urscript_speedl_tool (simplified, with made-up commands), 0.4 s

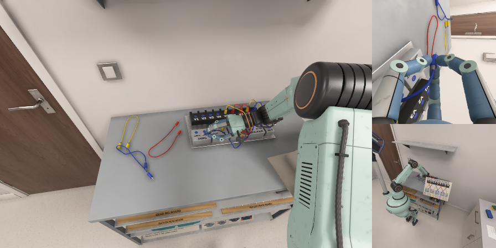R 104 544 453, -90 43 -1, -35 -72 60, 8, tips 0 -12 147, 11 6 146, -9 7 146. Base. Camera 1523, 0 73 68, 100 0 0

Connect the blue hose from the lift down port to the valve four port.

speedl(in_tool([-0.053, 0.001, -0.191, 1.10, -0.17, -0.10]), a=5)
rq_move(255)
set_thumb([0.000, 0.005, -0.004])
set_index([-0.006, -0.003, -0.004])
set_middle([0.006, -0.003, -0.006])
set_base([0.000, 0.000, 0.000])
